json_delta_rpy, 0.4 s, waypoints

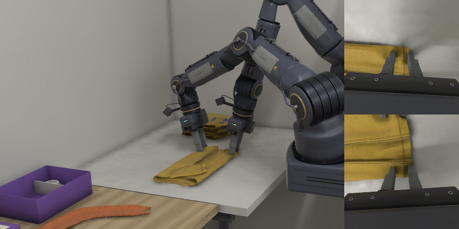R 413 -80 797, 26 1 -97, 1 -100 0, 25. L 526 -73 797, -26 0 -97, 1 -100 0, 25. Base. Camera -307 1589 1362, 48 -85 -23, -87 -48 -5

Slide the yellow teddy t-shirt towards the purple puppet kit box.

{"right": {"position": {"x": -0.3, "y": 1.6, "z": -2.5}, "rotation": {"roll": 0.0, "pitch": 0.1, "yaw": 0.0}, "grip": 0.22}, "left": {"position": {"x": -1.6, "y": -2.1, "z": -2.8}, "rotation": {"roll": -0.5, "pitch": -0.2, "yaw": -0.3}, "grip": 0.22}, "base": {"forward": -0.4, "left": -0.1, "turn_left": 0.0}}
